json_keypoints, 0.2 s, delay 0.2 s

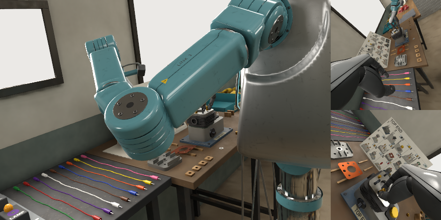R 444 -252 160, 0 0 -100, 97 26 0, 0, tips 16 36 124, 16 56 125, 6 45 62. L 392 269 274, 0 0 -100, -57 82 0, 15, tips 15 -26 124, 16 -67 126, 7 -43 74. Base. Camera -189 807 498, 61 -74 -26, -79 -61 -10
{"right": {"points": [443.5, -251.4, 279.8, 434.0, -254.2, 159.8, 453.4, -249.0, 159.8], "thumb": [15.8, 36.5, 123.6], "index": [16.1, 56.4, 124.8], "middle": [6.5, 45.0, 62.4]}, "left": {"points": [391.5, 269.0, 393.7, 381.9, 283.2, 273.6, 401.6, 254.8, 273.7], "thumb": [14.9, -25.8, 124.1], "index": [15.6, -67.2, 125.6], "middle": [6.6, -43.5, 73.7]}, "base": [0.0, 0.0, 0.000]}

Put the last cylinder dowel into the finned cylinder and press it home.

{"right": {"points": [439.0, -251.7, 276.2, 432.1, -254.1, 156.0, 451.4, -248.9, 156.4], "thumb": [17.3, 46.2, 120.6], "index": [16.9, 47.0, 121.5], "middle": [6.4, 45.0, 62.3]}, "left": {"points": [391.3, 268.9, 393.7, 381.7, 283.1, 273.7, 401.5, 254.7, 273.7], "thumb": [14.5, -25.4, 124.5], "index": [15.5, -67.4, 125.6], "middle": [6.5, -43.4, 73.1]}}
